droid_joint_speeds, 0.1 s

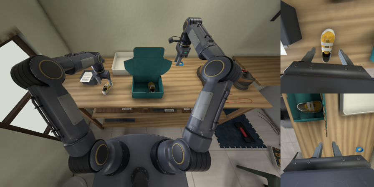R joints 2 45 12 40 -27 97 -86, 611 -268 211, 0 4 -100, 100 -1 0, 32. L joints 3 37 0 79 -22 65 -4, 545 271 71, 0 0 -100, -19 -98 0, 80. Torso joints 405. Base. Camera 46 -1 628, 58 -1 -82, -1 -100 0

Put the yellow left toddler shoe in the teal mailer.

[0.00, 0.00, 0.00, 0.00, 0.00, 0.00, 0.00, 0.71, 0.05, 0.17, -0.04, 0.11, -0.03, -0.30, 0.04, 0.28, 0.000, 0.000, 0.000, 0.00]
